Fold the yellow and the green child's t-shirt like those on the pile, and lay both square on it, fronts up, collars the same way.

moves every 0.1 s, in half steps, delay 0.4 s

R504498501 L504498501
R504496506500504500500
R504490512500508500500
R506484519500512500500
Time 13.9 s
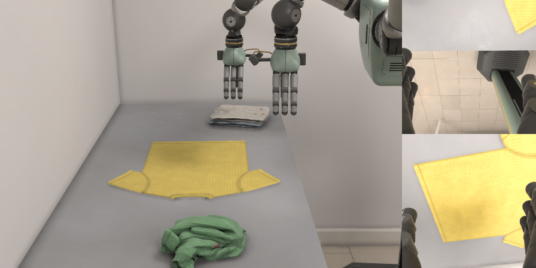C520 R527624716500600500488500401126t500425645i523574647m500574647r477574647e578532769 L556608616500600499512501599126t500576645i523426647m500426647r477426647e620515582

R508480524500516500500
R510476529500522500500e509486521
R511472534500526500500e516476521
R513472535500528500500e517476523
R513470535500528500500
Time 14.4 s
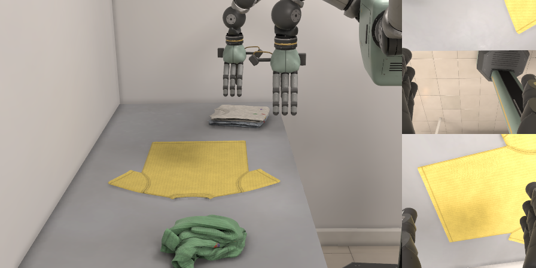C520 R528622720500600500479500402126t500425645i523574647m500574647r477574647e579531772 L556608616501600499512500599126t500576645i523426647m500426647r477426647e620515582

R510470536500528500500e515482523 L501498503
R510472536500528500500e518476520
R510472536500530500500e518478520
R512470536500528500500
R512470536500528500500e518484520
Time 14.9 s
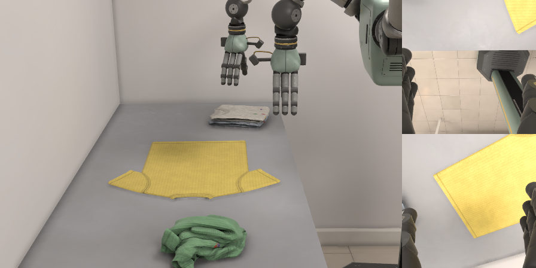C520 R530614729499600500454500411126t500425645i523574647m500574647r477574647e584525780 L556608616501600499512500599126t500576645i523426647m500426647r477426647e620515582

R512472536500528500500e520478514
R510470536500528500500e520480514
R510470536500528500500e517486517
R512470536501528498500e518486515
R512470536501528498500e522478510
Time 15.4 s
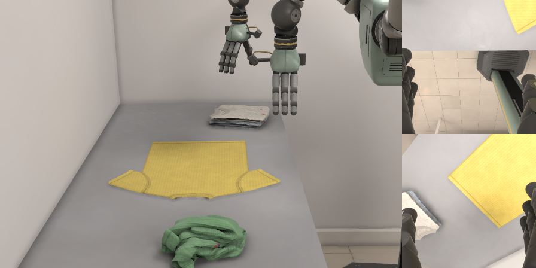C520 R533606738499600500432499427126t500425645i523574647m500574647r477574647e590519787 L556608616501600499512500599126t500576645i523426647m500426647r477426647e620515582

R512472536500528500500e523480513
R510470536500528500500 L504498501
R510470536500528500500e519486511
R511472534500528500500e522480508
R512474532500526500500e521482506
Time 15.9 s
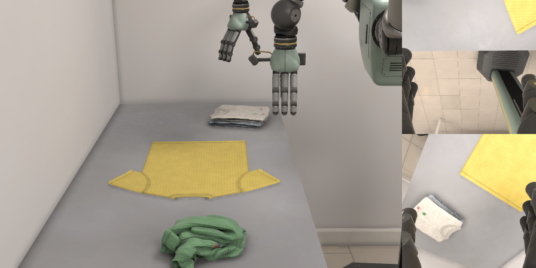C520 R535598748500600500415500448126t500425645i523574647m500574647r477574647e597513792 L556608616501600499512501599126t500576645i523426647m500426647r477426647e620515582

R510476529500522500500
R508480524500518500500
R508484520500514500500
R506490513502508501500
hold
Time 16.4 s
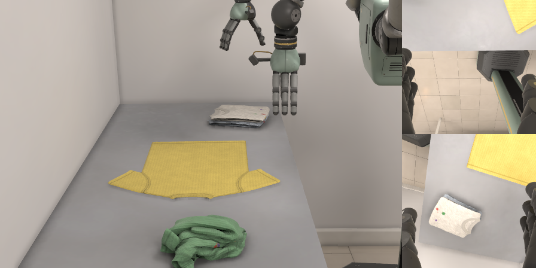C520 R537591756500600500404500470126t500425645i523574647m500574647r477574647e603509796 L556608616501600499512500599126t500576645i523426647m500426647r477426647e620515582

hold
hold
hold
R503500503
R505498504
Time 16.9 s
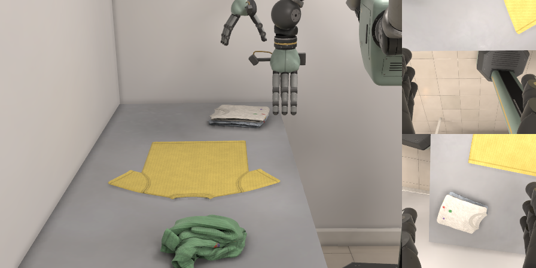C520 R538589759500600500403500477126t500425645i523574647m500574647r477574647e604509797 L556608616501600499512501599126t500576645i523426647m500426647r477426647e620515582

R505498504
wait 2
R509506503498496499500
R517512506497492497500
R525518507497486497500
R531524509495482496500
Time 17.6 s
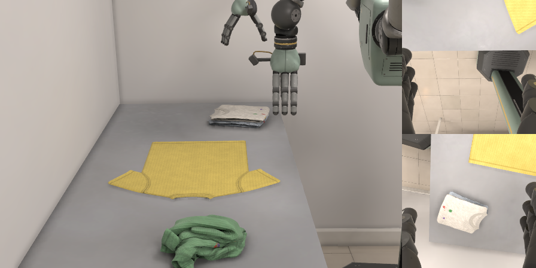C520 R538589759500600500403500477126t500425645i523574647m500574647r477574647e604509797 L556608616501600499512501599126t500576645i523426647m500426647r477426647e620515582

R537528510493478495500
R539532510493474495500
R543536510493470495500
R545538510494470493500e511512528
R546536513494470493500e512510526
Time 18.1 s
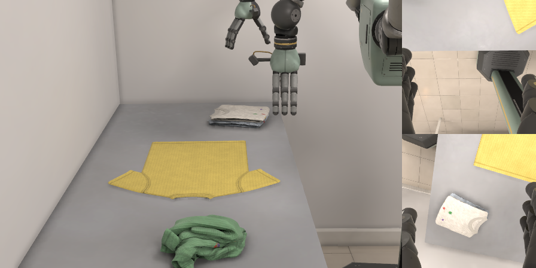C520 R544594760503600497406502466126t500425645i523574647m500574647r477574647e606511804 L556608616501600499512500599126t500576645i523426647m500426647r477426647e620515582

R545536510493472495500
R545538510493472495500
R545538512494470493500
R545536510492470493500
R545538510492470493500e498534529
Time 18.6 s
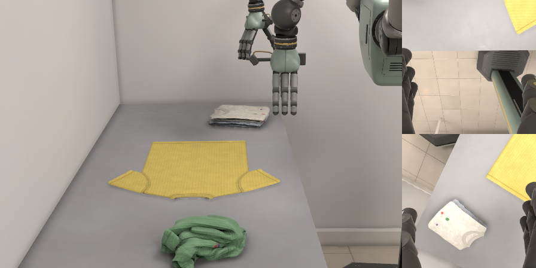C520 R555604763509599493419503441126t500425645i523574647m500574647r477574647e610515812 L556608616501600499512500599126t500576645i523426647m500426647r477426647e620515582

R545538510493472495500e497534526
R545538510493470495500e501526522
R545536510494470493500e501518515
R546538509494470493500e498520516
R544536508494472493500e494532521
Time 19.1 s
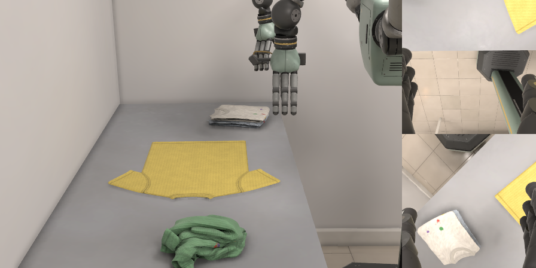C520 R567615765517598490439503421126t500425645i523574647m500574647r477574647e611522820 L556608616501600499512500599126t500576645i523426647m500426647r477426647e620515582

R545536510494472493500e494536521
R545538510493470495500
R543538510493470495500
R545536510494472493500
R546536509494472493500
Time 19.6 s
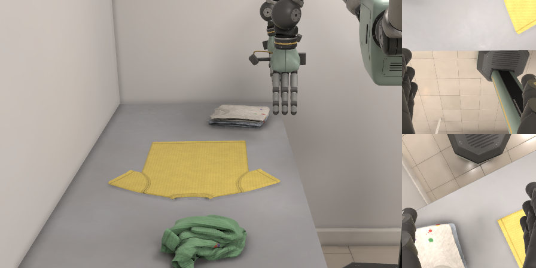C520 R579625767525596491463500407126t500425645i523574647m500574647r477574647e611529825 L556608616501600499512501599126t500576645i523426647m500426647r477426647e620515582

R543536510493472495500
R541534509493472495500e491536512
R536530507493476495500
R530526507495480496500
R524520505497484497500
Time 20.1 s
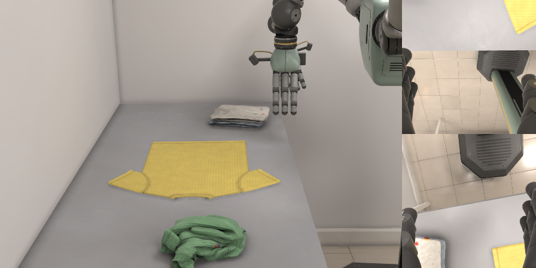C520 R591636770532594493490496401126t500425645i523574647m500574647r477574647e610535828 L556608616501600499512501599126t500576645i523426647m500426647r477426647e620515582

R520514503499488497500
R512506502
hold
hold
hold
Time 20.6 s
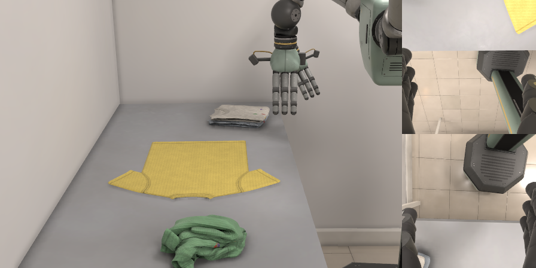C520 R599644772537593495510491401126t500425645i523574647m500574647r477574647e608541830 L556608616501600499512501599126t500576645i523426647m500426647r477426647e620515582

hold
hold
R501498498
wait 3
R502496501 L502494501
R502482501e500484500 L502482501e497482501
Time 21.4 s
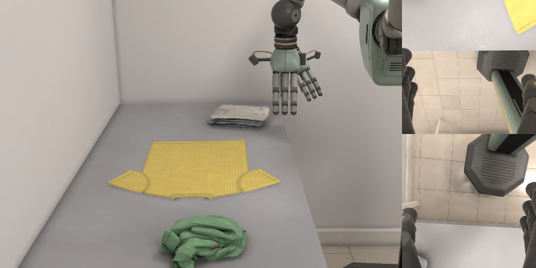C520 R599644771538593496511491401126t500425645i523574647m500574647r477574647e608541829 L556608616501600499512501599126t500576645i523426647m500426647r477426647e620515582

R504466501e500466500 L504464501e497466501
R504454501e502456501 L504452501e499456504
R502452501e502458501 L504450501e499456504
R502456501e500462500 L503456499e497458503
R502462501e498462499 L502462501e496460500
R502464501e496462499 L502464501e494462500
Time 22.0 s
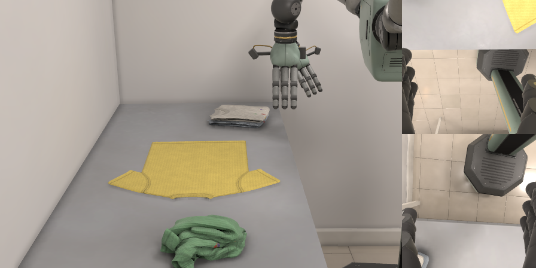C520 R599637772537593496511491401126t500425645i523574647m500574647r477574647e609534830 L556601617501600499512501599126t500576645i523426647m500426647r477426647e621509582

R502472501e493464497 L502470501e492464499
R502486501 Le492480499
hold
hold
hold
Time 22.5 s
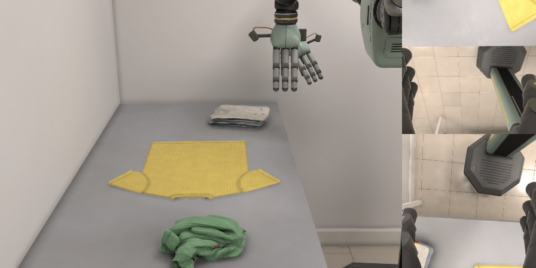C520 R599627772537593496511491401126t500425645i523574647m500574647r477574647e608524829 L556591616501600499512501599126t500576645i523426647m500426647r477426647e620498582

hold
hold
B505500500
B515500500
B526500500
R493502502 B534500500
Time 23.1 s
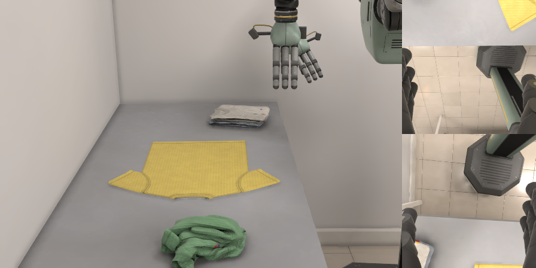C520 R599627772538593496511491401126t500425645i523574647m500574647r477574647e608523829 L556591616501600499512501599126t500576645i523426647m500426647r477426647e620497582

B542500500
B549500500
B551500500
B552500500
B552500500
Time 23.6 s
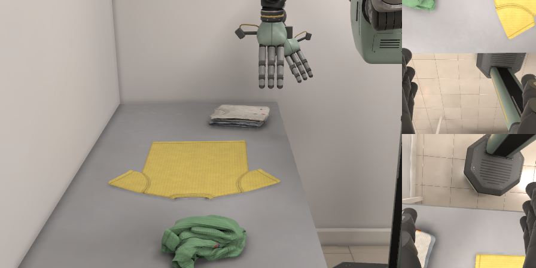C520 R585626773537593496511491401126t500425645i523574647m500574647r477574647e593523831 L542591618500600499512501599126t500576645i523426647m500426647r477426647e605497584

L506496500 B549500501
B544500501
B537500500
B528500500
B519500500
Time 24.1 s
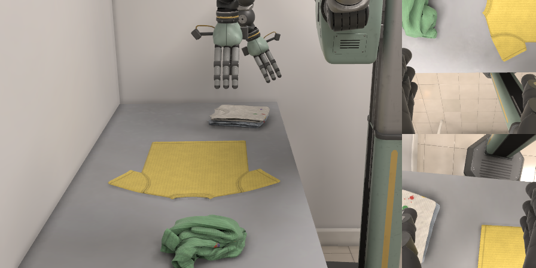C520 R556627777538593496511491401126t500425645i523574647m500574647r477574647e565523835 L513591622501600499512501599126t500576645i523426647m500426647r477426647e577497587

hold
hold
hold
hold
hold
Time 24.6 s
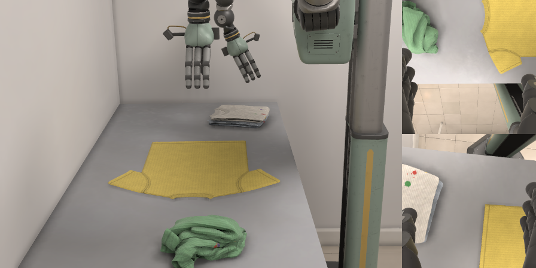C520 R542627779538592496511491401126t500425645i523574647m500574647r477574647e552523837 L500591623501600499512501599126t500576645i523426647m500426647r477426647e565498589

hold
hold
hold
hold
hold
